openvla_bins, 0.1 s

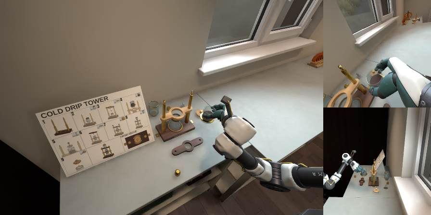R 226 22 675, -50 5 86, 76 -44 47, 50, tips 14 15 125, 23 80 125, 6 80 125, -10 42 56, -22 41 51. Base. Camera 662, 1 -72 -69

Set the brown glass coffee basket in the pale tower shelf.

117 117 117 129 128 127 92 128 128 128 128 128 128 128 128 128 128 128 128 128 128 128 128 128 128
